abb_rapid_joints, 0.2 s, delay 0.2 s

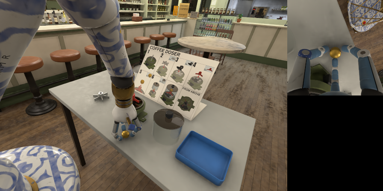R joints 20 32 37 123 -34 35 -91, 432 75 839, 1 0 -100, -68 73 -1, 40, tips 0 -27 146, 25 14 147, -24 14 146. Torso joints 506. Base. Camera 220 -279 1280, 55 65 -53, 78 -62 4
MoveAbsJ [19.6,31.7,36.7,123.3,-34.0,34.8,-91.1], vmax, fine, tool0;
g_MoveTo 39.7;
Set_thumb [0.0,-27.5,146.1];
Set_index [24.7,14.0,146.9];
Set_middle [-24.2,13.5,146.1];
Set_torso [506.4];
Set_base [0.0,0.0,0.0];

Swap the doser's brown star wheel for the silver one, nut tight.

MoveAbsJ [22.9,24.1,41.0,120.7,-24.0,42.9,-88.7], vmax, fine, tool0;
g_MoveTo 39.8;
Set_thumb [0.0,-27.2,146.1];
Set_index [24.5,14.0,147.0];
Set_middle [-23.5,13.7,146.1];
Set_base [-0.1,0.0,0.0];
